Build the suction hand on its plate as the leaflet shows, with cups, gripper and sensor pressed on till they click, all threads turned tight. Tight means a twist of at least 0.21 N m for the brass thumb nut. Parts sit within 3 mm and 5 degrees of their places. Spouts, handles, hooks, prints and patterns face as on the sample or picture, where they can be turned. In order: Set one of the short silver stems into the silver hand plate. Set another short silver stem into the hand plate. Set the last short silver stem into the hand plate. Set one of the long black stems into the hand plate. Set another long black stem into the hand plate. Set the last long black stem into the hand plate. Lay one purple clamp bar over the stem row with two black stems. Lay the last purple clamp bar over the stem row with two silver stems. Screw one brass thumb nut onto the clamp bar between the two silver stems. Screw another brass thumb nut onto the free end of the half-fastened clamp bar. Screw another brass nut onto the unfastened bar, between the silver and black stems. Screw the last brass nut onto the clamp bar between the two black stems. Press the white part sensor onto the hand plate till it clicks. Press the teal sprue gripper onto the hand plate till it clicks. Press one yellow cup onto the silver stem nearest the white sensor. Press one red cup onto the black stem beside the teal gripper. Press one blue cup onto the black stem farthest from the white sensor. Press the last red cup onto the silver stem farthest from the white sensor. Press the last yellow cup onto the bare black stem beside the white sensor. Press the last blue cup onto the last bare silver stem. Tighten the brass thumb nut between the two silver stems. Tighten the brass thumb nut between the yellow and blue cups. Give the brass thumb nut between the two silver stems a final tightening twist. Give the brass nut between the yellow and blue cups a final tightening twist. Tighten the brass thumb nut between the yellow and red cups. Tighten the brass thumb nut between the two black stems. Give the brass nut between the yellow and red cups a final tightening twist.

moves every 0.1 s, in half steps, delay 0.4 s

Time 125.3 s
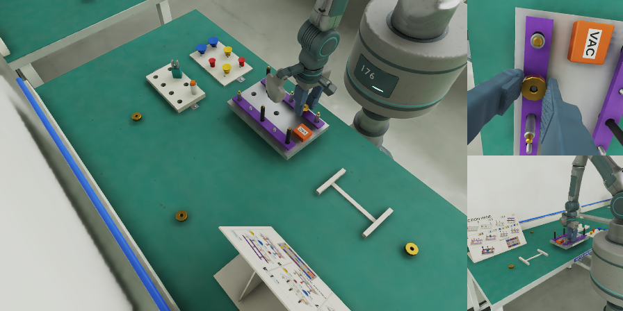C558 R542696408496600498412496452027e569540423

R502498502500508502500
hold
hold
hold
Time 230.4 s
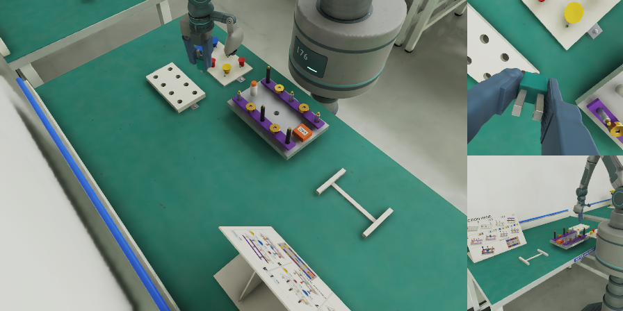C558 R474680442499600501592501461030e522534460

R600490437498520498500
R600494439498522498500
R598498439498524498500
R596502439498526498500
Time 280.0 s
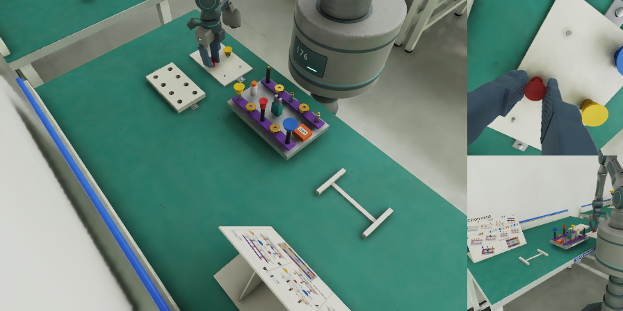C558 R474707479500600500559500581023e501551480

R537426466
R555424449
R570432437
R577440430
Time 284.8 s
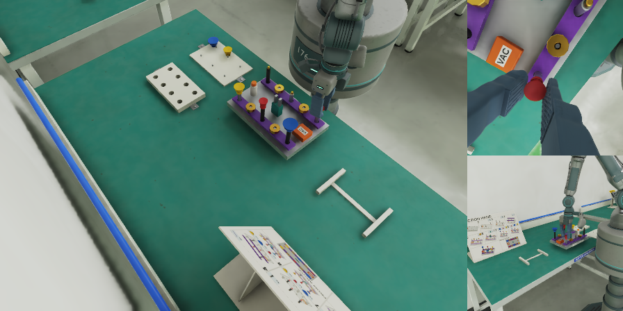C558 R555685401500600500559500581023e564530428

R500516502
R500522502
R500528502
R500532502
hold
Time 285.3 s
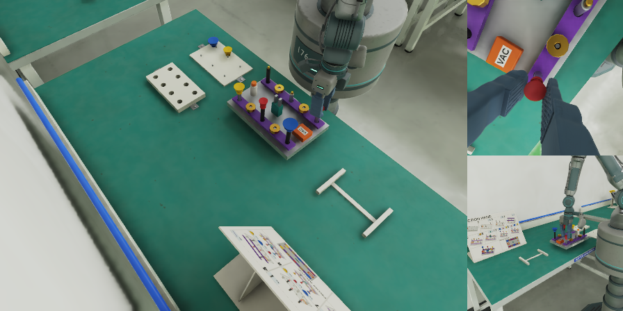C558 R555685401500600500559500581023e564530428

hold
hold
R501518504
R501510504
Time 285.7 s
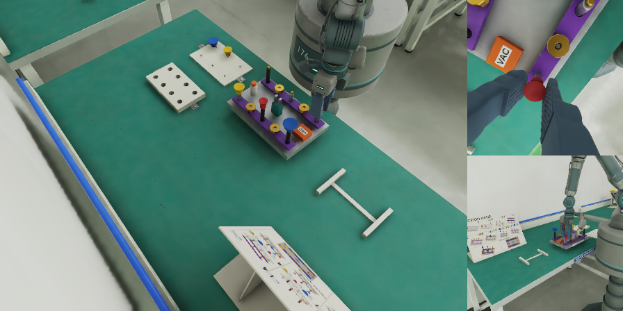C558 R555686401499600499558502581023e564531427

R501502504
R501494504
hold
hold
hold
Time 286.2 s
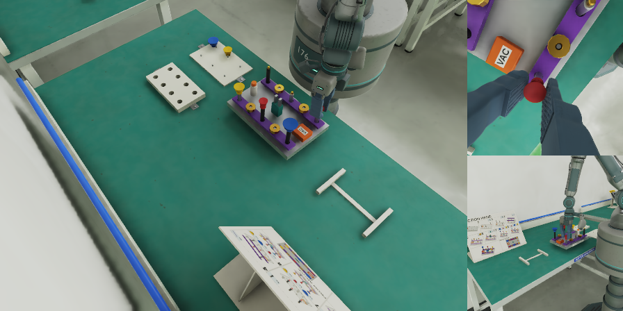C558 R555687401499600499558502581022e564531427

R503494504502500498512
R503496506
hold
R503498506
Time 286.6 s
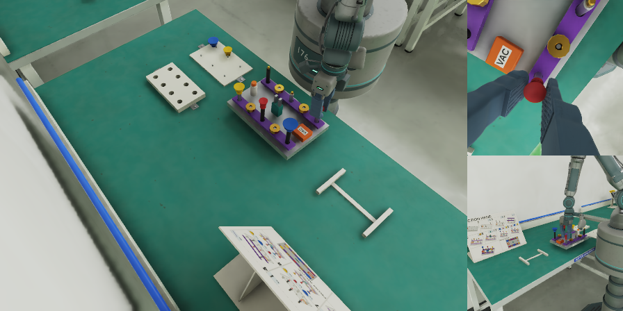C558 R555687401499600499558501581022e564531427

R501500504500500500500
hold
R500498502
hold
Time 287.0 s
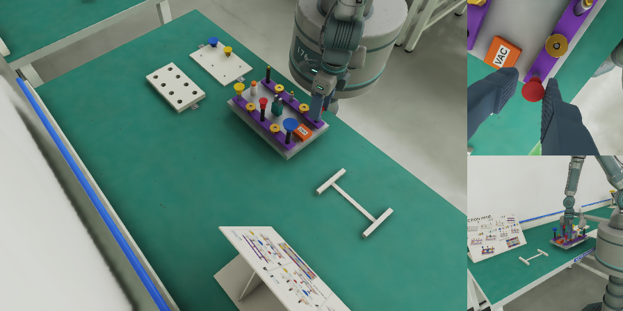C558 R556686402500600500558500581034e564530427

hold
R501488504
R501478504
R501460504
R501450504
R500448502
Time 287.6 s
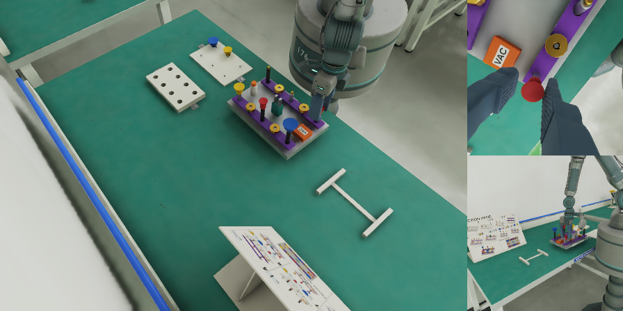C558 R556687402500600500558500581034e564531427

R500460502
R500484500
R500504502
hold
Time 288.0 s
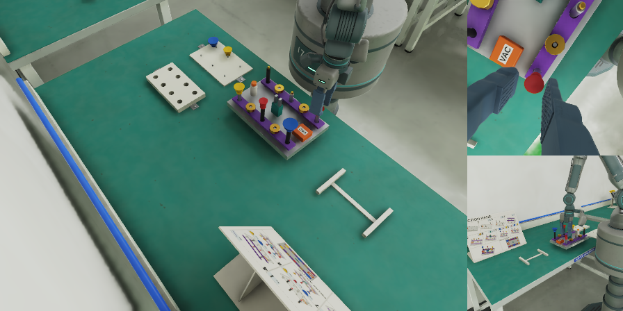C558 R556680402500600500558500581034e566526434

R500502502
hold
hold
B496500500
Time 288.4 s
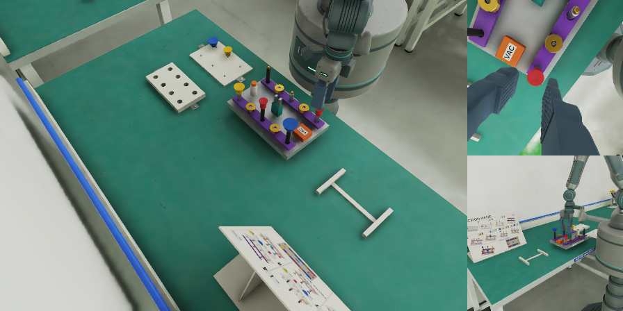C558 R556676402500600500558500581034e567524438

B483500500
B468499500
B458499500
B460499500
B472499500
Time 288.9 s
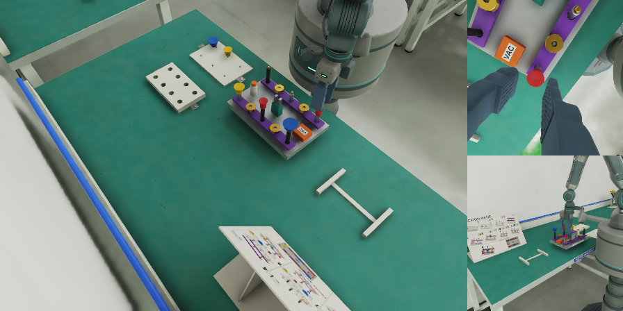C558 R556677402500600500558500581034e567524437

hold
hold
hold
hold
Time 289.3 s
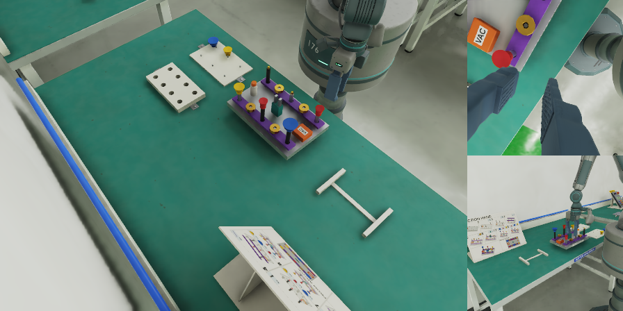C558 R568676412500600500558501581034e578524447

hold
R495490507
R483486509
R460484516
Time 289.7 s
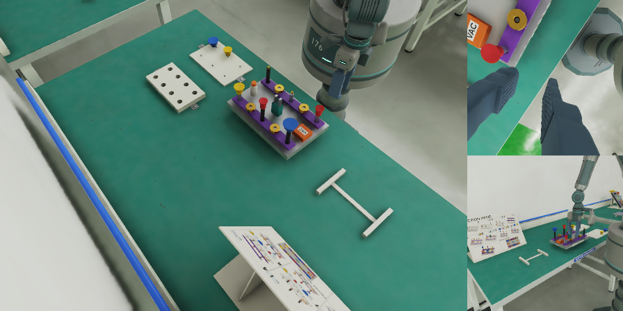C558 R569677413500600500558500581034e580524448

R441486527500500500510
R421490540
R408494550
R401500557
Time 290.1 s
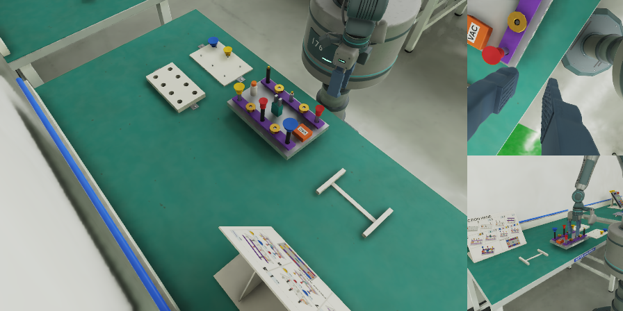C558 R568675413500600500558500581034e580524450

R400504561
R402506565
R407508568
R410510572
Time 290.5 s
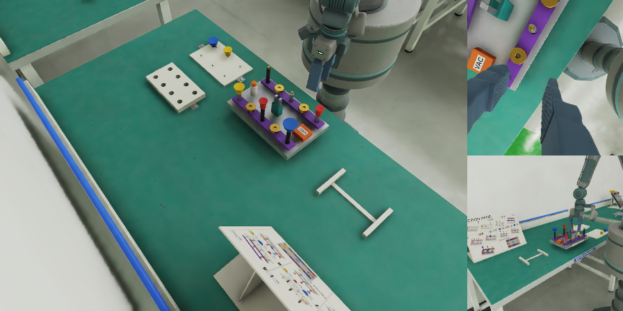C558 R553674420501600500558500581044e572523455

R412512576
R415514579
R419516583503500504500
R421516584
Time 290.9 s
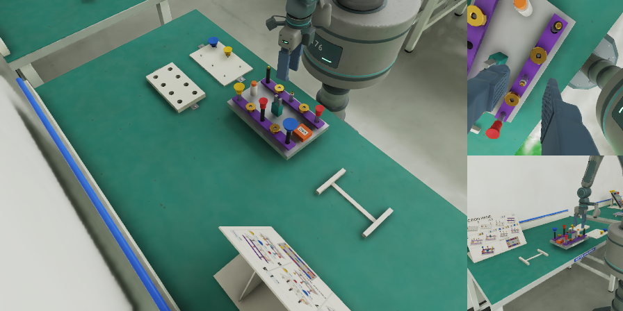C558 R534675433501600499558500581044e561524461

R426518586
R431520591
R435522592
R439524596
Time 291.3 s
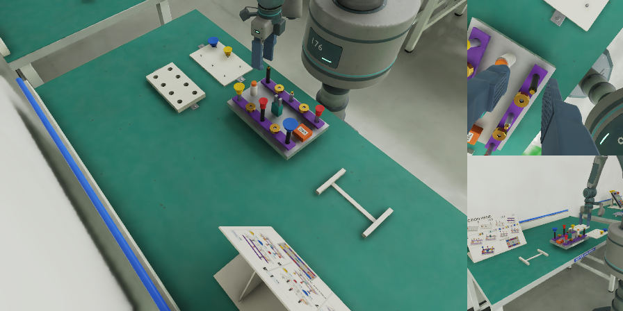C558 R517678448501600499558500581044e550526468

R444526597
R450528598
R458530597
R468530586
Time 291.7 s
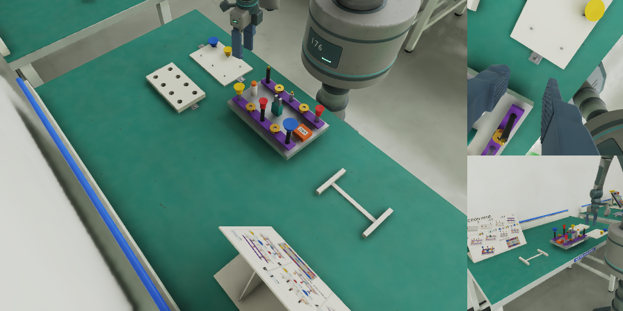C558 R502682466500600499558501581044e539530477

R478530570
R489526546
R496522525
R499512510
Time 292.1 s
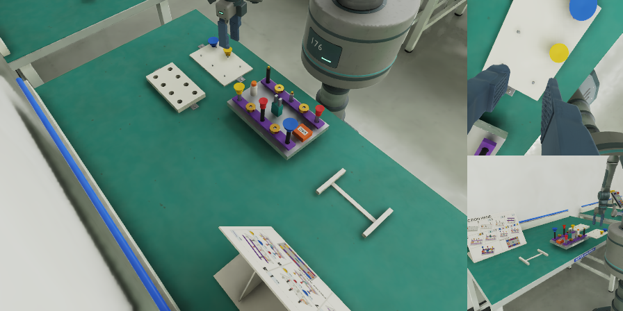C558 R492688485500600499558501581044e529536489

hold
hold
hold
hold
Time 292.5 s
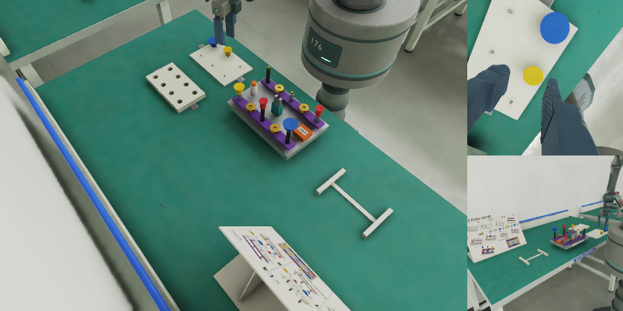C558 R489694496500600499558501581044e524541495

hold
R506496497
hold
hold
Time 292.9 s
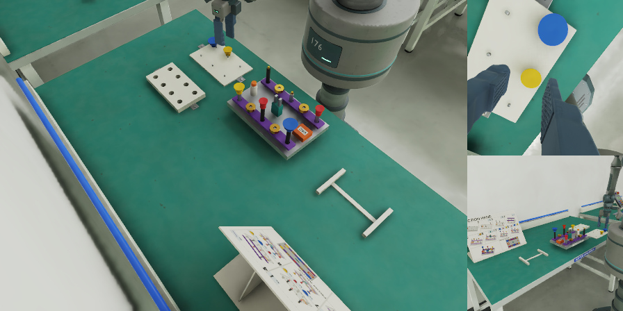C558 R488695496500600500558500581044e523541495

R502498500
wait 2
R504508497
R506520497
R507536495
R507544493
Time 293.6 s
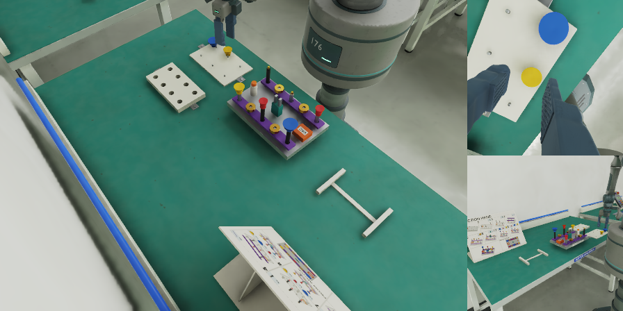C558 R489694496500600500558500581044e523541495

R505540493
R501530496
R502520498
R502514498
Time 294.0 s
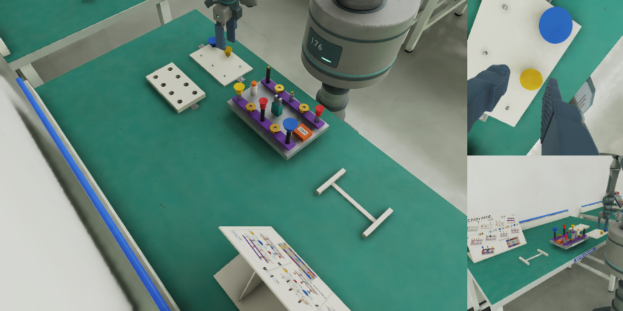C558 R489700495500600500558500581044e521544495

R502506498
hold
R502498500
R502498500500500500460
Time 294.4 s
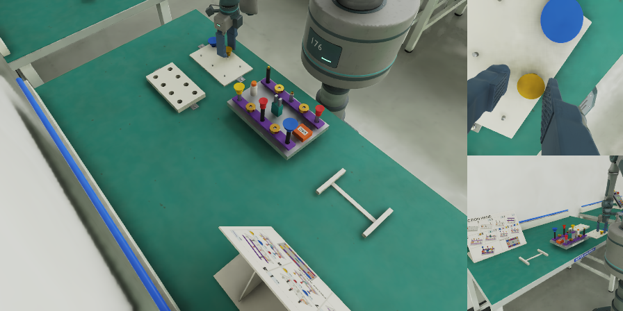C558 R489706494500600500558500581044e515550494

R502498500500500500460
R502498500500500500460
R502498500500500500462
hold
hold
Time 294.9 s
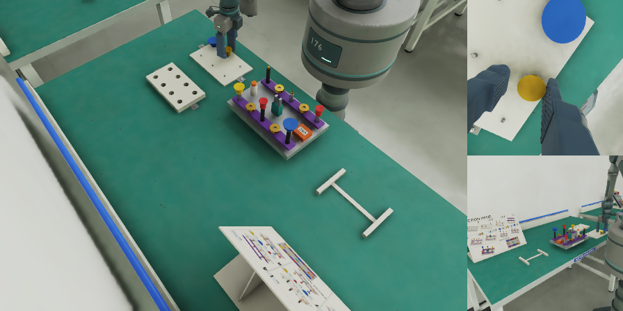C558 R489707494500600500558500581044e515551494

hold
hold
hold
hold
R504486501
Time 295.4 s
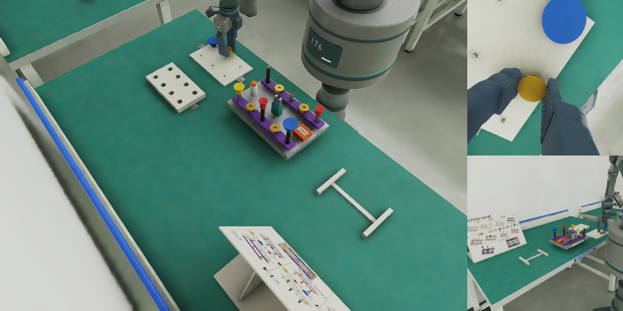C558 R489707494500600500558500581030e515551494

R504474499
R507456493
R514442484
R527430464
R539424446
R548426430
R553432423
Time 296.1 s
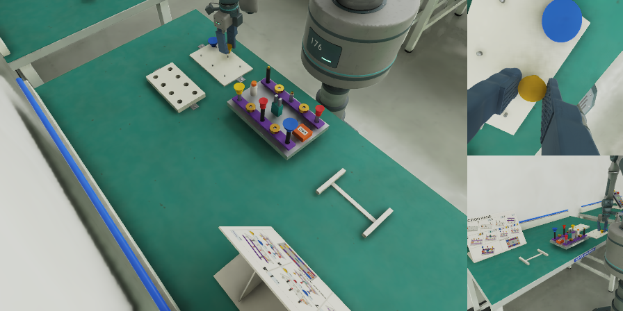C558 R489703494500600500559500581030e518547494

R557438419
R558442417
R558444415
R560448412
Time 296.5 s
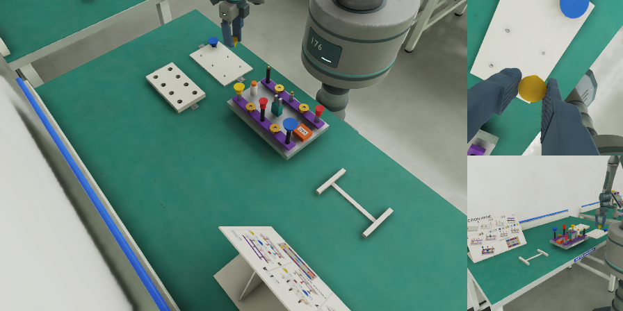C558 R496689484499600500559500581030e530535487

R560450412
R560454414
R553462423
R545472435
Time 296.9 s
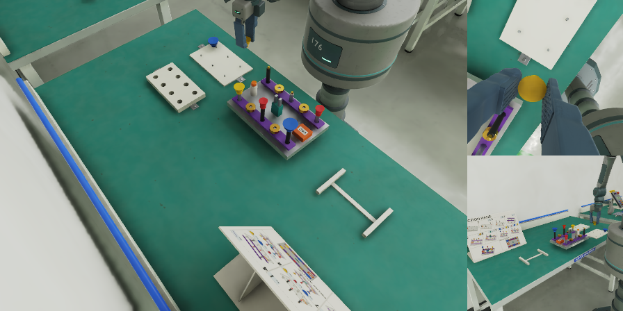C558 R507677468499600501558500581030e546526479

R532484455
R520492471
R510498486
hold
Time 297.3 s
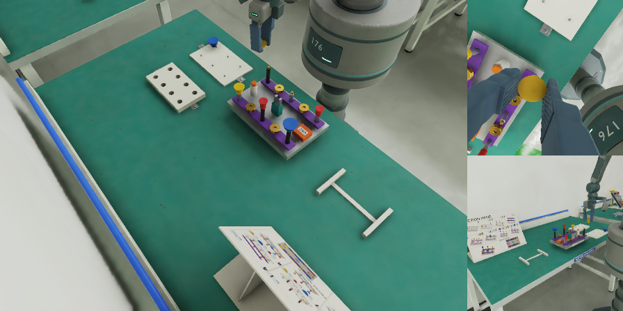C558 R518668451499600501558500581030e559521474

R502498502498500500500
hold
R502498502
R502504500
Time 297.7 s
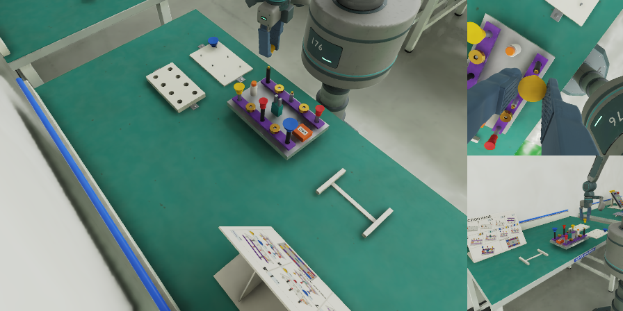C558 R522666444500600500558500581030e563520472

R502514500
R502526502
R504542501
R504544501
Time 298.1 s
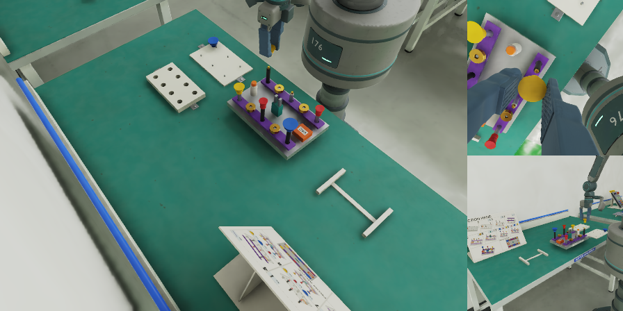C558 R522666444500600500558501581030e563520472

R502536502
R502524502
R502516502
R502510502
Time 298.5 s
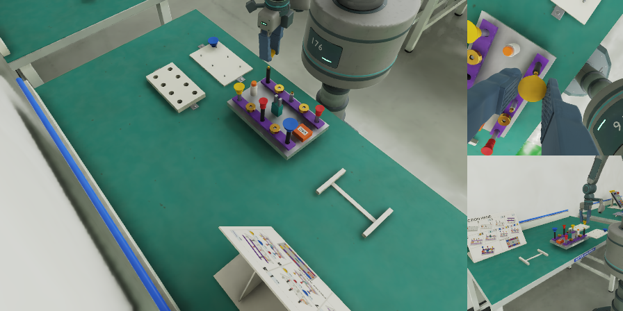C558 R522671444500600500558500581030e559522469

hold
hold
hold
hold
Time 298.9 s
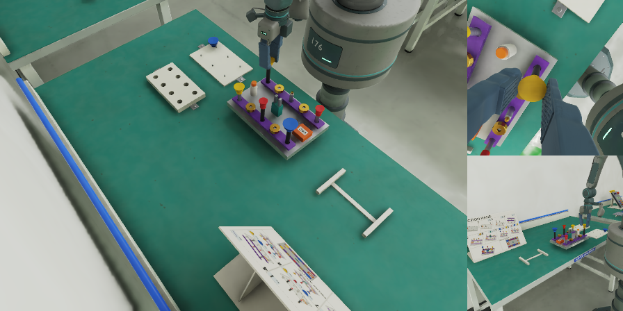C558 R523678444499600499558501581030e554525465

hold
R502502502
R502508502
R502514502
R502520502
R502524502
R502528502
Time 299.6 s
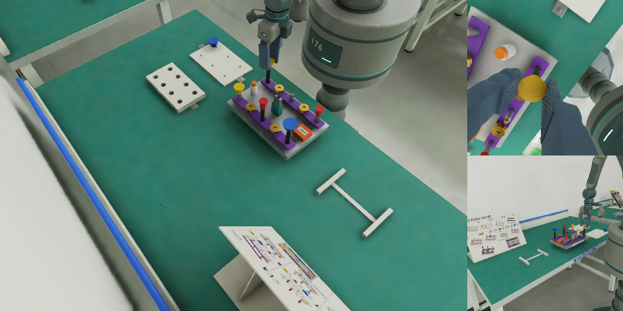C558 R523678444500600499558501581030e553526465

hold
hold
hold
R504518501
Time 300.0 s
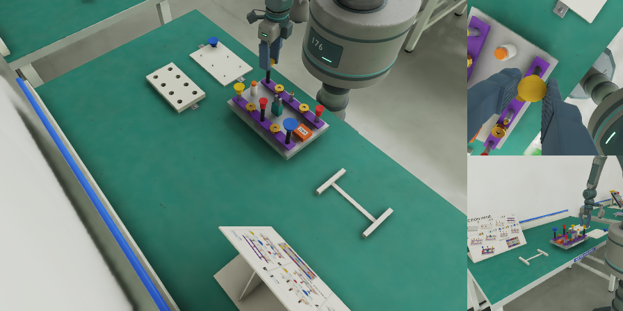C558 R523679444499600499558502581030e552526464

R504510501
R504500501
R505494503
R505492503
hold
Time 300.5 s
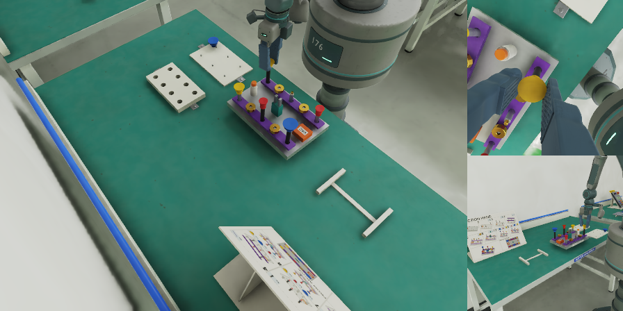C558 R522679444498600498558502581030e552526464

hold
R505494503500500500511
R505496503
hold
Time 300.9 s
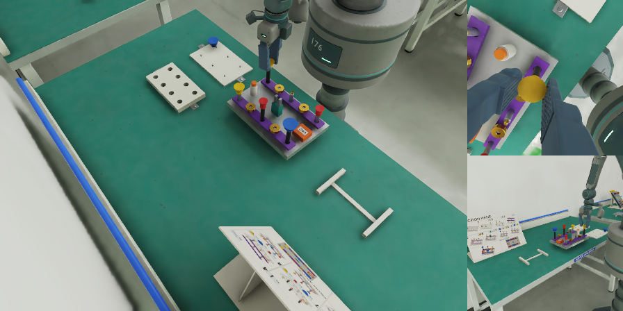C558 R522679444500600499558501581030e553526464

R503498504
hold
hold
hold
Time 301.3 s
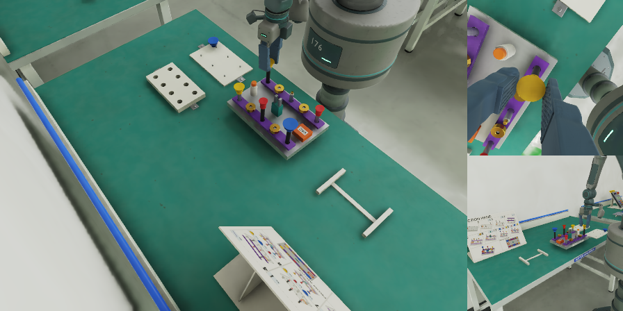C558 R523679444500600499558501581041e553526465

hold
hold
R500498502
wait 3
R502488502
R502476502
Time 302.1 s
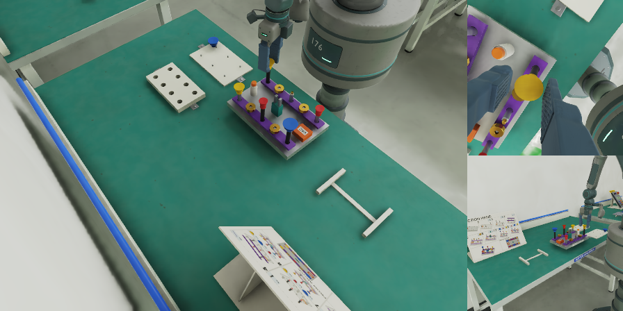C558 R523679444500600499558501581041e553526465

R500464502
R499462506
R487470520
R475484538500502500511
R458498559
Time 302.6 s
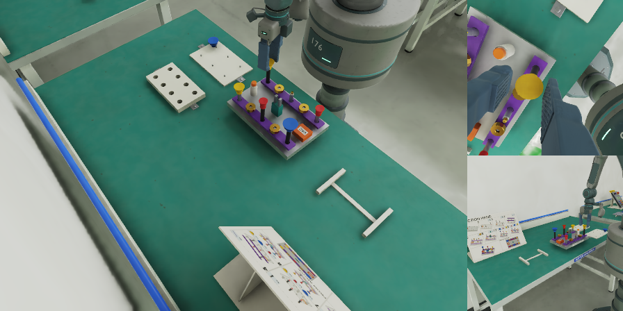C558 R523677445500600499558501581041e554525466

R446508575502504500500
R438518586
R436522590
R437528592500504502500
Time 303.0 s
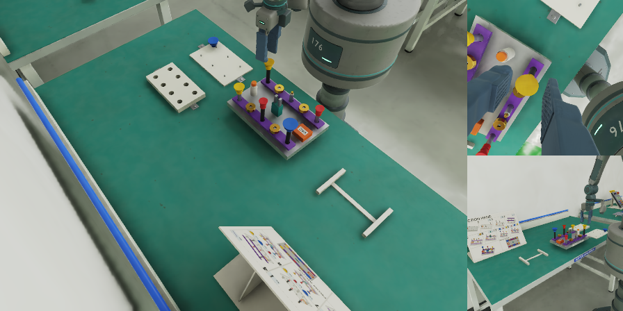C558 R520671448500600499559501581042e558522471

R437530592
R436532590502504502500
R434532591
R436534590502502502500
